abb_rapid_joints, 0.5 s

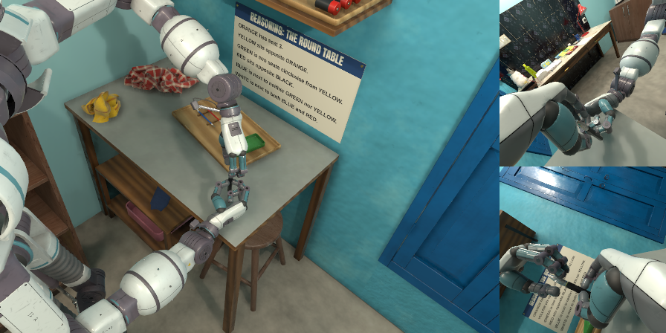R joints 16 10 -42 85 0 20 109, 570 193 105, 14 96 25, 99 -14 2, 0, tips 25 43 134, 27 69 136, 8 56 79. L joints 103 59 -118 111 107 -33 -40, 566 191 175, 1 0 -100, -24 97 0, 35, tips 21 -30 153, 34 -86 155, 9 -86 154. Torso joints 556. Base. Camera 368 -681 1110, 20 67 -72, 98 -20 8
T_ROB_R: MoveAbsJ [15.8,10.1,-42.0,85.0,0.4,19.6,109.0], vmax, fine, tool0;
T_ROB_R: g_MoveTo 0.0;
T_ROB_R: Set_thumb [24.9,42.5,133.6];
T_ROB_R: Set_index [27.3,68.6,135.6];
T_ROB_R: Set_middle [8.4,55.9,78.8];
T_ROB_L: MoveAbsJ [102.9,59.0,-118.3,110.7,106.6,-33.1,-40.1], vmax, fine, tool0;
T_ROB_L: g_MoveTo 34.9;
T_ROB_L: Set_thumb [21.1,-30.3,153.2];
T_ROB_L: Set_index [33.6,-85.6,154.6];
T_ROB_L: Set_middle [8.9,-85.6,154.2];
Set_torso [555.6];
Set_base [0.0,0.0,0.0];

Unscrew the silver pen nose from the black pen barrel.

T_ROB_R: MoveAbsJ [15.8,10.2,-42.0,84.9,0.5,19.7,109.1], vmax, fine, tool0;
T_ROB_R: Set_thumb [25.3,53.5,128.8];
T_ROB_R: Set_index [29.2,57.3,128.3];
T_ROB_R: Set_middle [8.4,56.0,78.7];
T_ROB_L: MoveAbsJ [96.4,49.3,-108.7,96.0,125.2,-65.9,-93.3], vmax, fine, tool0;
T_ROB_L: g_MoveTo 35.1;
T_ROB_L: Set_thumb [21.3,-30.4,153.2];
T_ROB_L: Set_index [33.8,-85.9,154.6];
T_ROB_L: Set_middle [8.9,-85.1,154.4];
Set_base [-0.1,0.1,0.0];
